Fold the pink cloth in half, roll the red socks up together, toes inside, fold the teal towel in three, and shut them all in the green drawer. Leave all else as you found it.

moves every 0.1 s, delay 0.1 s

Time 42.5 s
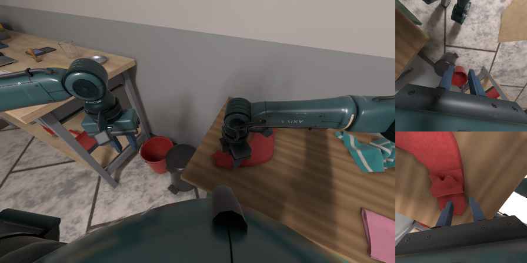C547 R527611322513599506524503403038e590541297 L446589318500600500401500488034e376536288

hold
R500501500
R498505500
R497510499501500500500
R496516498
R495519498
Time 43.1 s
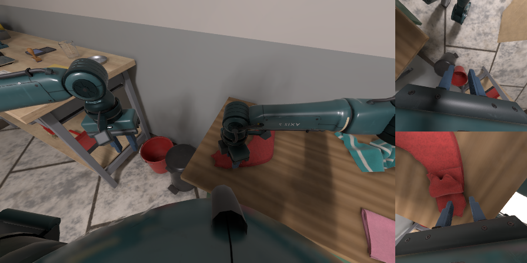C547 R526615322513599507524503403038e589543298 L446589318500600500401500488034e376536288

R496518499
R498515500
R500511500
R500506500
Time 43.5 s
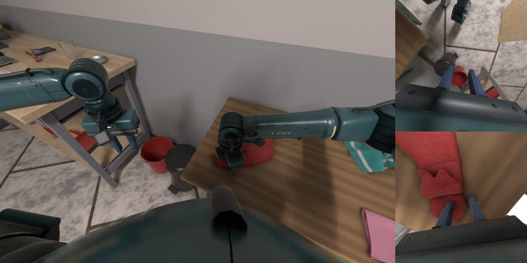C547 R525622322513599507524503403037e587547298 L446589318500600500401500488034e376536288

hold
R500504500
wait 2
R500503501500500500463
R499503505
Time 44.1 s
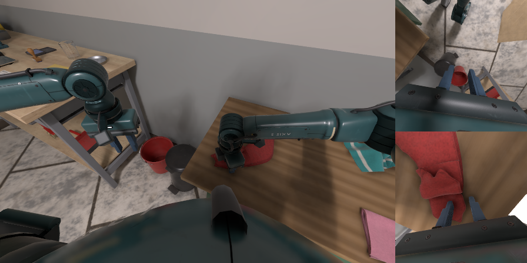C547 R524622322512599508523505403037e587547299 L446589318500600500401500488034e376536289

R499502508
R499502508
R499502506
hold
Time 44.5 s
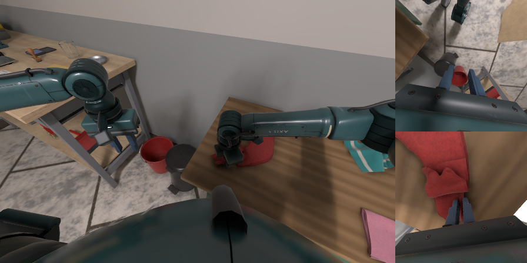C547 R524621326512599508523505403003e586547299 L446589318500600500401500488034e376536289

hold
R501502500
R503500499499500500500
R506498498
R507497497
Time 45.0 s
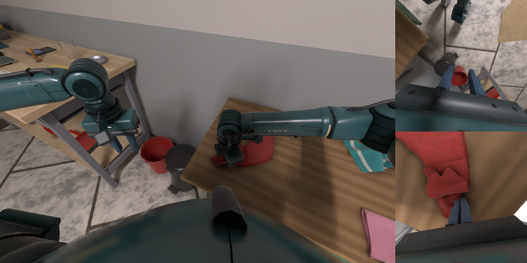C547 R524621325512599507523504403003e587547299 L446589318500600500401500488034e376536288

R506496497499500499500
R505497498
hold
hold
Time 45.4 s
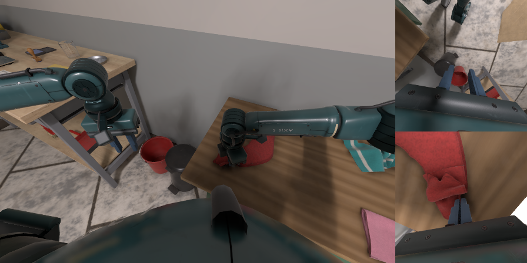C547 R527620324513599506523503403002e589546298 L446589318500600500401500488034e376536288

hold
R500499500
R501498499
R503496499
R504496499
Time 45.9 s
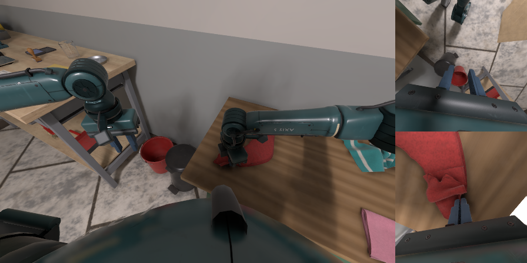C547 R527619324513599506523503403002e589545298 L446589318500600500401500488034e376536288

R504496499
R503496499
R503496499501499501500
R503496498
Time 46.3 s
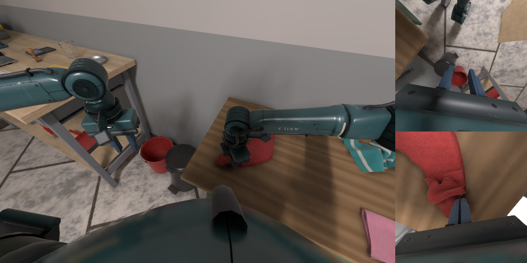C547 R529618323513599506523503403002e591545297 L446589318500600500401500488034e376536288

R503495499500500500500
R502495499
R501494500
R501494500
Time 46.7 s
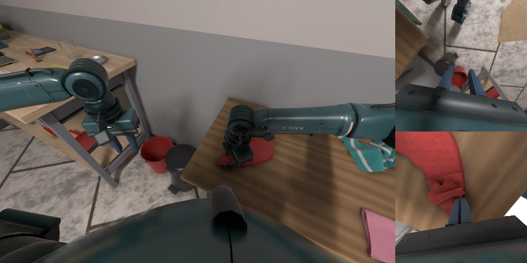C547 R530616323512599506524503403002e592543296 L446589318500600500401500488034e376536288

R500494500
R499494499
R499494500
R500494500
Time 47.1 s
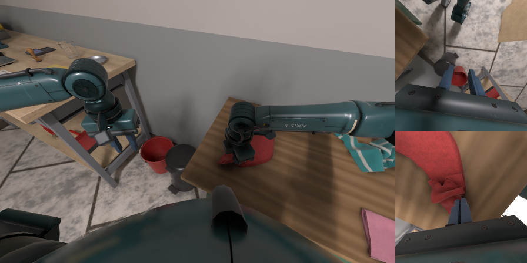C547 R530613323512599507524503403002e593542296 L446589318500600500401500488034e376536288

R500494500
R500493500
R500494500
hold
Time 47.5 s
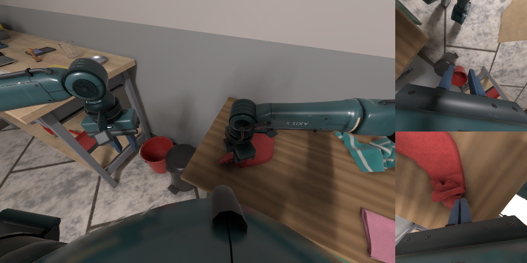C547 R530611323513599507524503403002e593541296 L446589318500600500401500488034e376536288

R499497500
hold
R499497500
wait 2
R499496500
R499494500
R499492500
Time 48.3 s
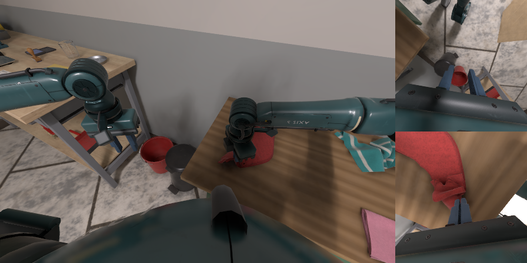C547 R530611323513599507524503403002e593541296 L446589318500600500401500488034e376536288

R499492499
R499492499
R499491500
R499491500
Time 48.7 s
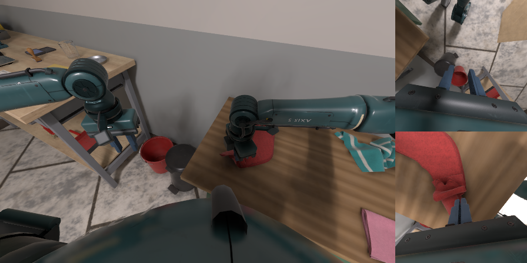C547 R530609323513599506524503403002e593540296 L446589318500600500401500488034e376536288

R498491500501501501500
R498491500
hold
hold
hold
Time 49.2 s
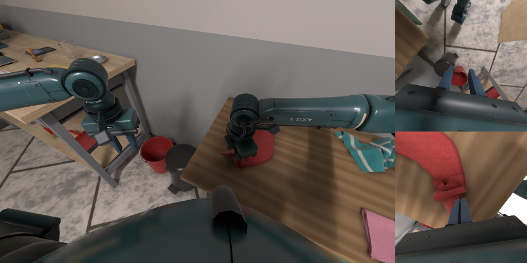C547 R530608323513599507523503403002e593540295 L446589318500600500401500488034e375536288

R497491500
R497489500
R497487500
R496486500
R496485500
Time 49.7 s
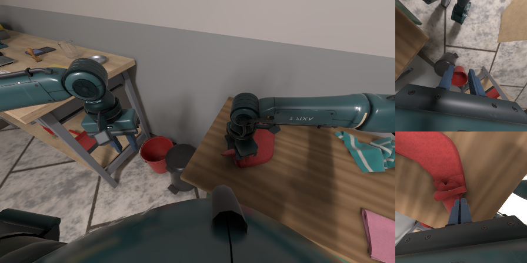C547 R530608322513599506523503403002e593539295 L446589318500600500401500488034e375536288

R496483500501499501500
R496482500
R495481500
hold
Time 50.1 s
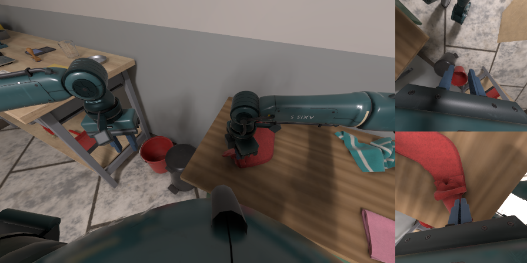C548 R530606322515599506524502403002e592538296 L445589318500600500401500488034e375536288

hold
hold
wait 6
R496487500
R497485501
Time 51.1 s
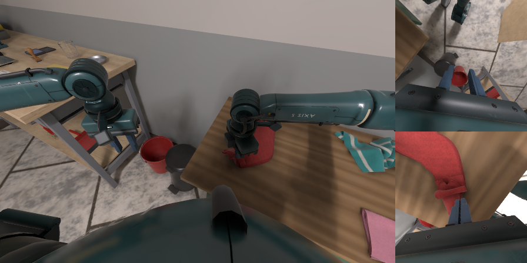C547 R530605322514599507524503403002e593538295 L446589318500600500401500488034e375536288

R497483501
R497481501501500502500
R498481501
R498481501501500502500
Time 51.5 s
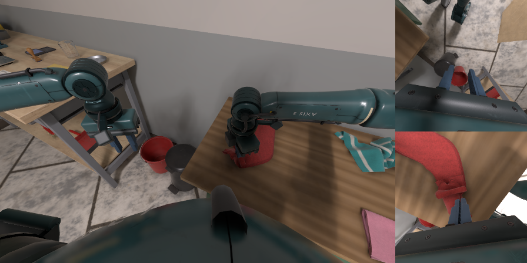C548 R531603323513599507524503403002e594537295 L446589318500600500401500488034e375536288

R498483501
R497477500501500502500
R500500499
R501507500
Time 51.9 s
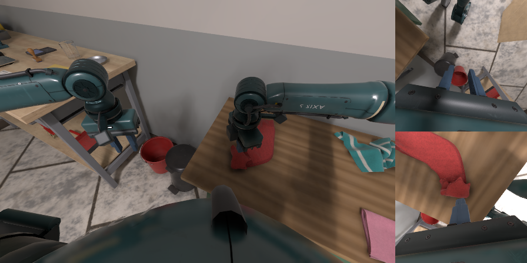C547 R530597323511599508524505403000e595535295 L446589318500600500401500488034e376536289

hold
hold
R500500500 L500500500
hold
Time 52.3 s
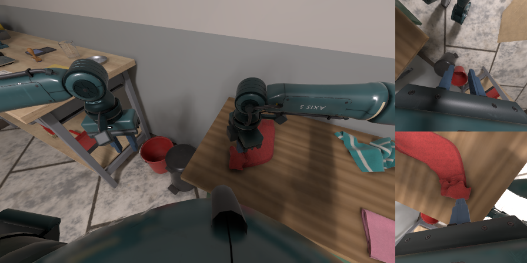C547 R530599323511599507524505403000e595536295 L446589318500600500401500488034e376536288

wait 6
R499501499499492500538
R499503499498481499500
R498506498496467499500
R497508497495455499500
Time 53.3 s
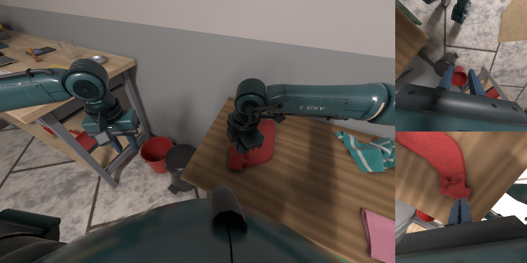C547 R530600323511599508542502409013e595536295 L446589318500600500401500488034e376536288

R497510496495448499500
R497510496494444498500e500500500
R497510497494444498500e499499501
R497510497495443498500e500500500
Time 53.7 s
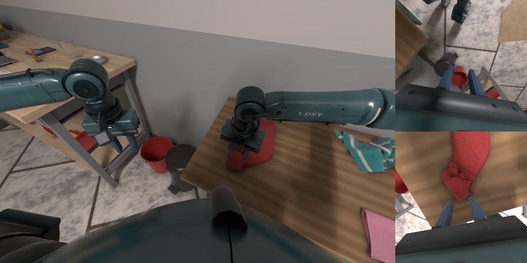C547 R529604321508599507594495466038e595537295 L446589318500600500401500488034e376536288

R497511496496443499500e500501500
R497510496496443499500
R497509497496445499500
R497509497497450499500
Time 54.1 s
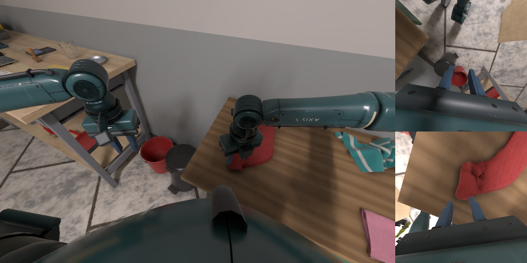C547 R527609320505600506588492548038e595538295 L446589318500600500401500488034e376536288

R497507498498461499500
R498505498498474499500
R499502499499487500500
hold
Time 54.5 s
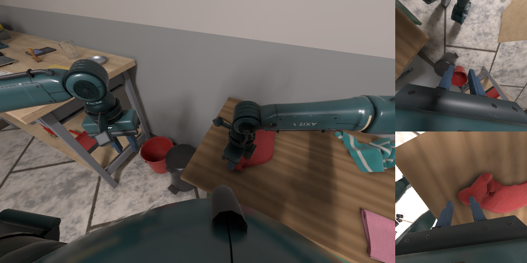C547 R526612319504600506553493585038e594539295 L446589318500600500401500488034e376536288

hold
hold
R500505500
R501511500
